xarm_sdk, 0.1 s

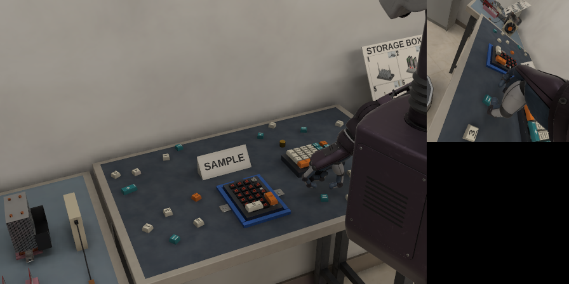R 365 -172 34, 1 3 -100, 62 78 3, 15, tips 14 20 91, 14 59 91, 5 36 62, -9 34 56, -18 33 50. Base. Camera -265 585 758, 69 -50 -52, -60 -80 -4
arm.set_servo_cartesian([364.7, -171.9, 33.8, 178.2, -0.6, 141.7])
arm.set_gripper_position(161)
arm.move_thumb(14.0, 19.7, 90.9)
arm.move_index(14.2, 58.8, 91.0)
arm.move_middle(5.2, 36.3, 62.2)
arm.move_ring(-8.9, 33.8, 55.7)
arm.move_little(-18.0, 33.4, 50.1)
base.move(0.0, 0.0, 0.0)

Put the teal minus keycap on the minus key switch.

arm.set_servo_cartesian([363.7, -177.6, 16.3, 177.9, -0.2, 140.8])
arm.set_gripper_position(164)
arm.move_thumb(14.0, 19.1, 90.9)
arm.move_index(13.9, 59.2, 90.8)
arm.move_middle(5.2, 36.3, 62.3)
arm.move_ring(-9.0, 33.8, 55.8)
arm.move_little(-18.0, 32.4, 50.1)
base.move(0.1, 0.1, 0.0)
